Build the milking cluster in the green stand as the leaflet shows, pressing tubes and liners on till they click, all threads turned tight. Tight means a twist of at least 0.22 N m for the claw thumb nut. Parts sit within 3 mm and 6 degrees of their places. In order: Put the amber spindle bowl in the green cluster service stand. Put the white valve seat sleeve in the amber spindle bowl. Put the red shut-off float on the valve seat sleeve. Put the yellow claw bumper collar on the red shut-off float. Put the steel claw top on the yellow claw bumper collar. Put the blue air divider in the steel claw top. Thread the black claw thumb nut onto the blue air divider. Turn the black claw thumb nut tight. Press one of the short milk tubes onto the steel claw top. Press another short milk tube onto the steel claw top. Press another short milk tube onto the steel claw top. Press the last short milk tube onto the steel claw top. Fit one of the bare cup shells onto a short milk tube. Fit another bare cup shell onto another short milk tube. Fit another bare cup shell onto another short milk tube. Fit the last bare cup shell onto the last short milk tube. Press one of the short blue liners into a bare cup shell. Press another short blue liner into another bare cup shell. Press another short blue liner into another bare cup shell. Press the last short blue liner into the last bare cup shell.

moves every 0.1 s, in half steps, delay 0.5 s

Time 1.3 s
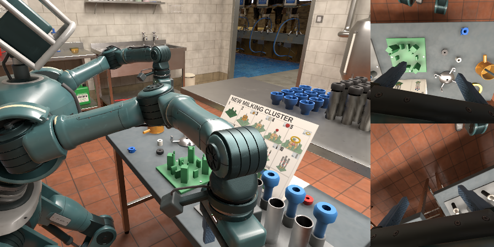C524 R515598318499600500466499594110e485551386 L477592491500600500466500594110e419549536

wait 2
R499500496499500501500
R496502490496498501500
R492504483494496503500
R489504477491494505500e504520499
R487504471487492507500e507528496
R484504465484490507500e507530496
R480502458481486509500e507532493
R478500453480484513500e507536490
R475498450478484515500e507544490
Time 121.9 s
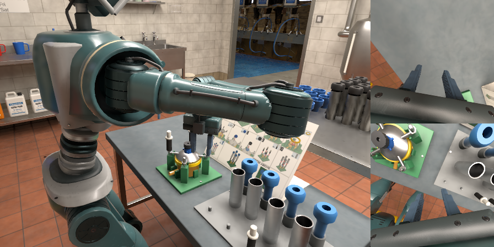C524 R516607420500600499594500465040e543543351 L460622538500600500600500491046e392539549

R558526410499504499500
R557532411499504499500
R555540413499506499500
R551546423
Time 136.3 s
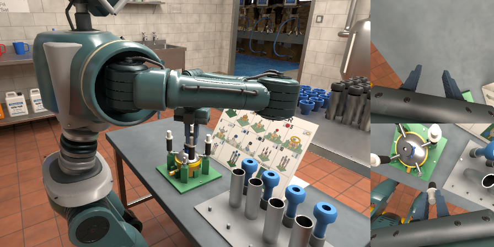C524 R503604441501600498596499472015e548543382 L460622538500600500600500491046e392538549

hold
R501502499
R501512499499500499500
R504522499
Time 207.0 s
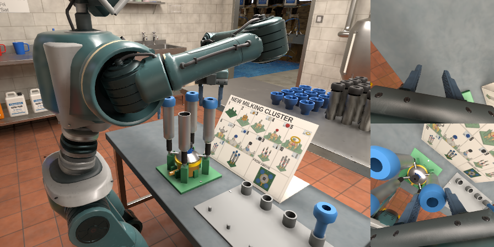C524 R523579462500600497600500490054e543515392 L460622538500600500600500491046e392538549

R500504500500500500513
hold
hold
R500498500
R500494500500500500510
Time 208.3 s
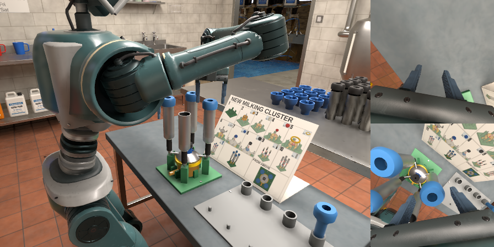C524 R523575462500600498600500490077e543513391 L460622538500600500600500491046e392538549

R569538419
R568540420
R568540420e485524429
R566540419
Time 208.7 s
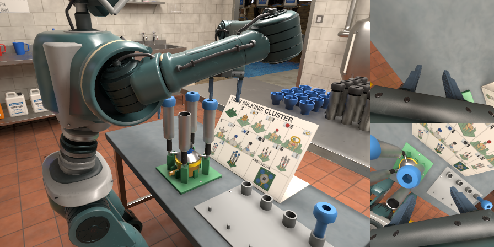C524 R535571448500600498600500490077e544514374 L460622538500600500600500491046e392538549

R568538420
R568540420
R568540420
R568540420
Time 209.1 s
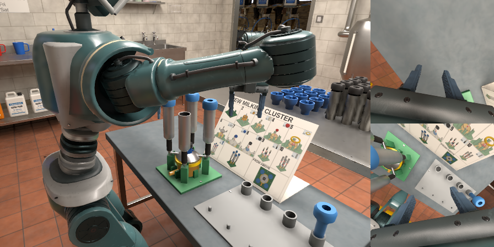C524 R549579430499600498600501490077e543521357 L460622538500600500600500491046e392538549

R568542420
R566544422500500497500
R565548423e487514477
R565550423e491512484
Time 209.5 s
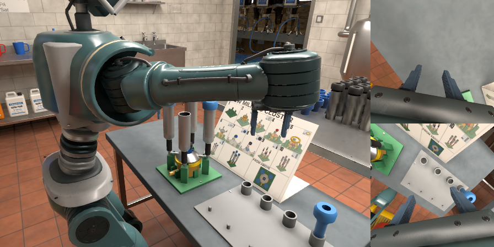C524 R565588411498600498600501490077e539528341 L460622538500600500600500491046e392538549

R562556429e497516494
R555564435e503516503
R538560456
R519548477
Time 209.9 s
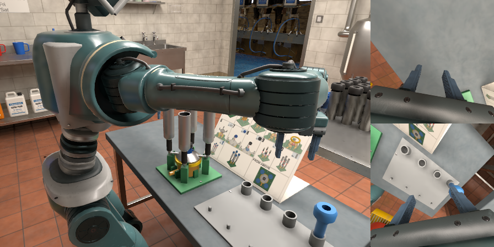C524 R578597394499600498600501490077e535532335 L460622538500600500600500491046e392538549

R507528490
hold
hold
hold
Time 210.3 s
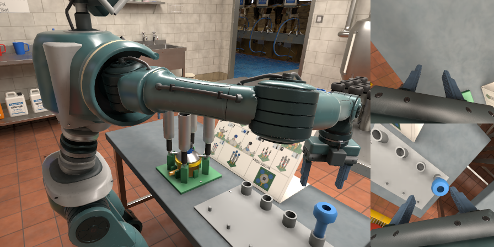C524 R590610380498600498600502490077e536535335 L460622538500600500600500491046e392538549

R503520500500500500490
R504540502
R503552500
R501550501501500499500
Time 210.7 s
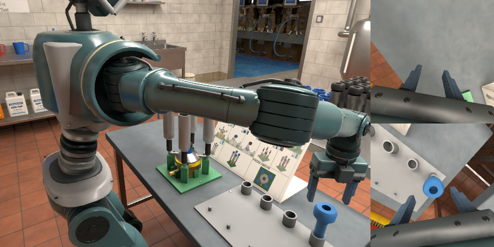C524 R592615378499600498600501491077e536537336 L460622538500600500600500491046e392538549

R500536500
R500520500500500500472
R500508500
R500504500
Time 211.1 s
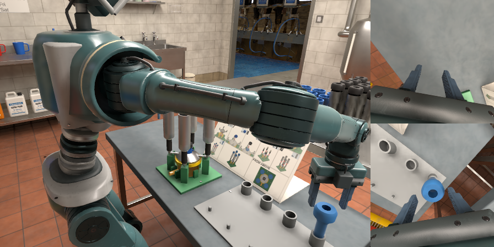C524 R592620378498600498600501491067e537538337 L460622538500600500600500491046e392538549

hold
hold
hold
hold
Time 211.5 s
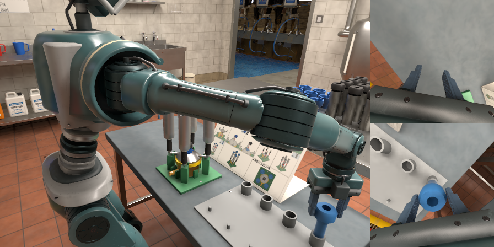C524 R592627378499600498600501491054e538540339 L460622538500600500600500491046e392538549

hold
R500500500
R500484500
R500464500
R500448500
R497442503
R485434511
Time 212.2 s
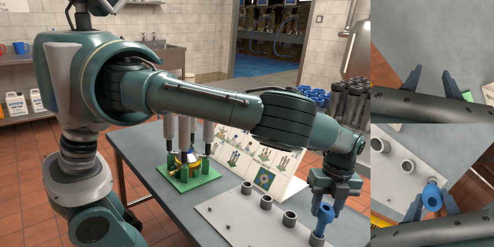C524 R592627378499600498600501491041e538540339 L460622538500600500600500491046e392538549

R469426523
R453424535
R440426545e485478481
R430434549e488480484
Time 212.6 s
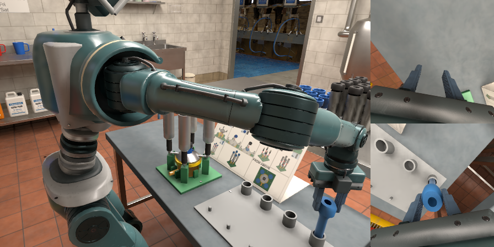C524 R592619378499600498600501491041e536538336 L460622538500600500600500491046e392538549

R427438551e493482493
R426442553e499482501
R424444557
R422446557
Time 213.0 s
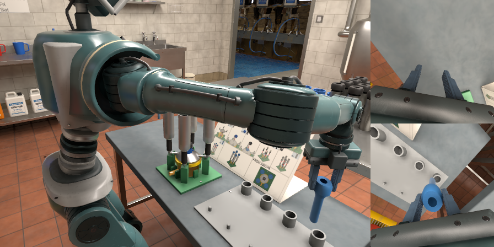C524 R587606383499600498600501491042e534535333 L460622538500600500600500491046e392538549

R423446555
R423448555
R423448555
R424448557
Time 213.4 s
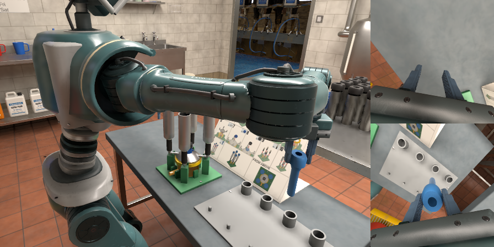C524 R570591395500600498600500490042e533530331 L460622538499600500600500491046e392539549

R424446557
R423448555e517460547
R423448555e514452553
R423446555e511448558
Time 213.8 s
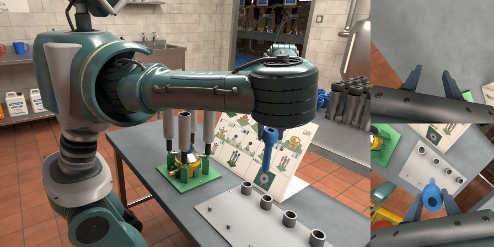C524 R556581405500600498600500490042e534527334 L460622538500600500600500491046e392538549

R423448555
R424448557
R424450557
R423452558
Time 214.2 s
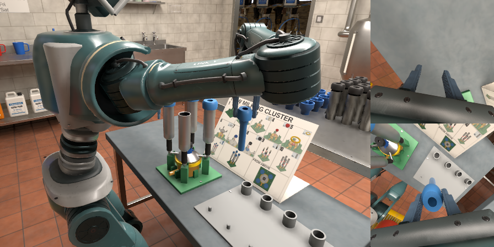C524 R538568418500600498600499490042e539517346 L460622538500600500600500491046e392538549

R422456557
R420464558e480448579
R422476557
R442498543
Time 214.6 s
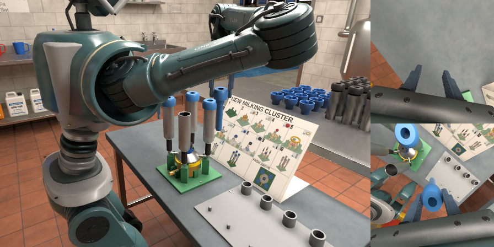C524 R524559428501600498600499490042e540510357 L460622538500600500600500491046e392538549

R468518524
R487518509
hold
hold
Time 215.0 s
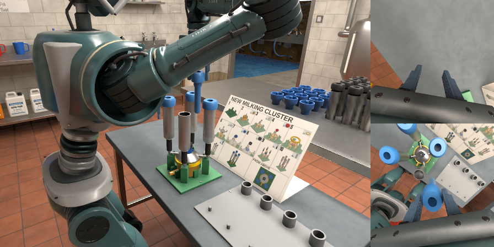C524 R506549442501600498599499490042e536496378 L460622538499600500600501491046e392538549

hold
hold
hold
R501500499
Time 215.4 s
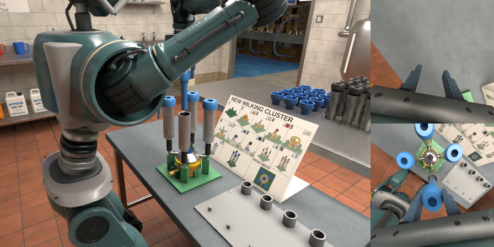C524 R500551447501600498599499490041e536496383 L460622538500600500600500491046e392538549

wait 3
R503512500
R504522502
R504526502499500501500
R501528501
R500542500
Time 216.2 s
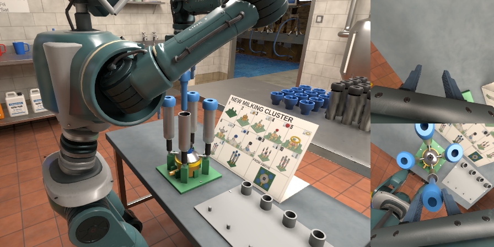C524 R500551447501600498600499490041e536496382 L460622538500600500600500491046e392538549

R499556499
R500566500
R500570500e511522512
R500570500
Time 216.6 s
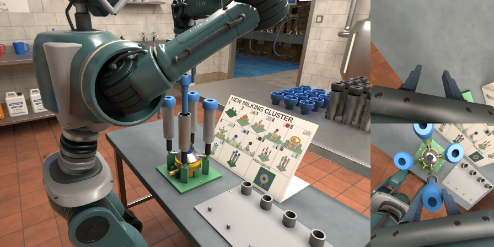C524 R501555447500600498600499490041e537498383 L460622538500600500600500491046e392538549

R499564499500500500490
R499548499500500500490
R499532501500500500490
R499522501501500499490
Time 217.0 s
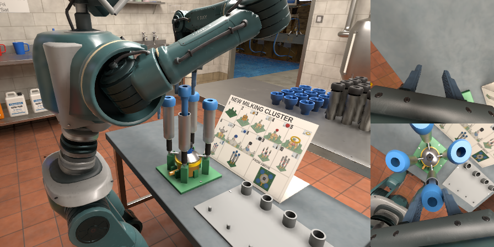C524 R500566447500600498600499490044e539502385 L460622538500600500600500491046e392538549

R500520500500500500490
R500528497500500500490
R500534497499500501490
R501534499
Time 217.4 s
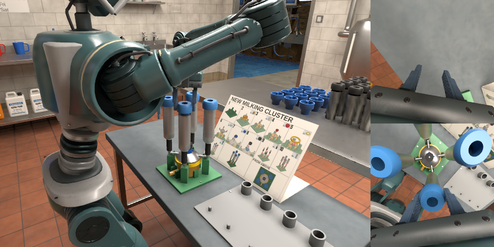C524 R500580447500600498600499490052e541508388 L460622538500600500600500491046e392538549

R501532499
R501520499
R500508497
R500496497
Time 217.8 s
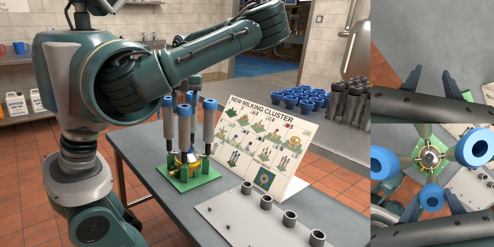C524 R500581447501600499600499490054e541508388 L460622538500600500600500491046e392538549

R500486497
hold
R500490500
hold
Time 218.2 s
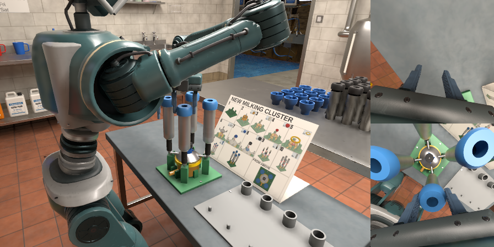C524 R500581447501600499600499490054e541508388 L460622538500600500600500491046e392538549

hold
hold
R499504499
R500510500
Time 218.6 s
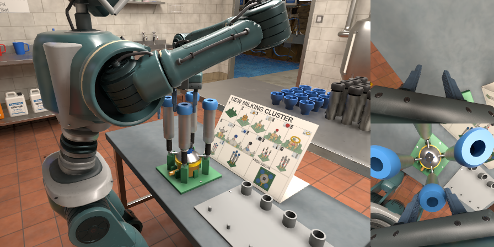C524 R500579447501600498600499490054e541508388 L460622538500600500600500491046e392538549

R500510500
R500506500500500500513
hold
R500500500
hold
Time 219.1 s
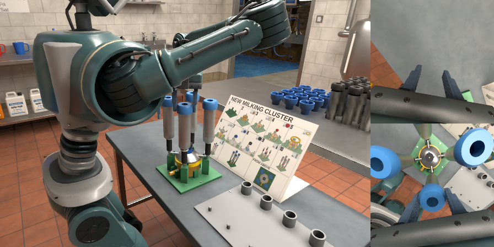C524 R500579447501600498600499490054e541508388 L460622538500600500600500491046e392538549

R500494500
R500468500e493480490
R503442494500504500500e488468478
R516428474500516500500
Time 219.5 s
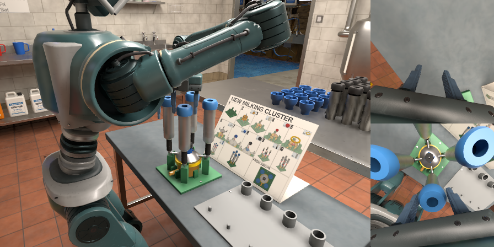C524 R500581447501600498600499490065e542508388 L460622538500600500600500491046e392538549

R533432450500530500500
R549452427500536500500
R557472411500536500500
R560488406499534501500
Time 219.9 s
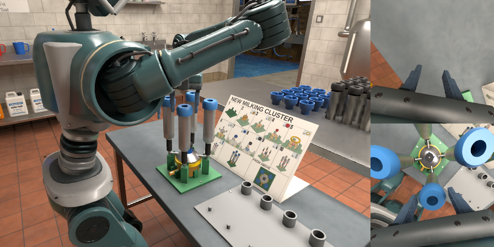C524 R500576447501600498600499490067e540505386 L460622538499600500600500491046e392538549

R560496403497532500500e482534378
R561504404499532499500e473542383
R560510406499534499500
R558524410499536499500
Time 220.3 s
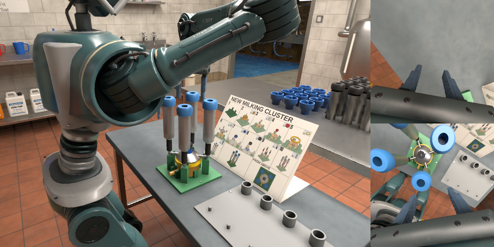C524 R508564435500600498595499469067e539504365 L460622538500600500600500491046e392538549

R554536417499536499500
R536542442497528500500
R521542470497520500500
R509528489499510499500
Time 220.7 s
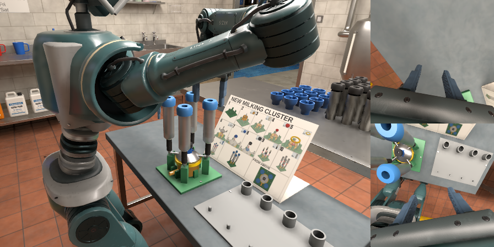C524 R518563418500600499587500450067e536510345 L460622538500600500600500491046e392538549

R503510497
hold
hold
hold
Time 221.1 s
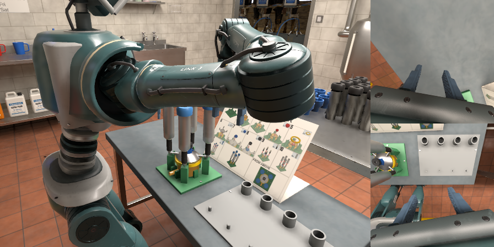C524 R528569401499600499572500431067e528523328 L460622538500600500600500491046e392538549

hold
hold
hold
hold
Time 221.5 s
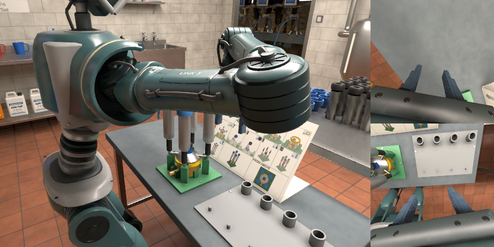C524 R529573400500600498569499428067e528525326 L460622538500600500600500491046e392538549

hold
hold
hold
hold
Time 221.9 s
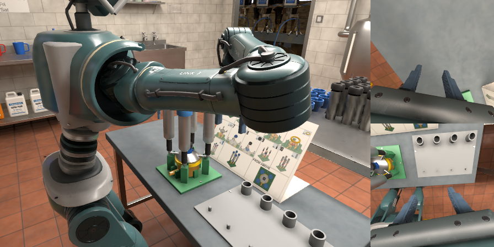C524 R529573400500600498569499428067e528525326 L460622538500600500600500491046e392538549

hold
hold
hold
hold
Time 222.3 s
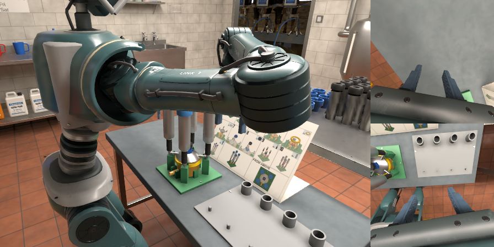C524 R529573400500600498569499428067e528525326 L460622538500600500600500491046e392538549

done
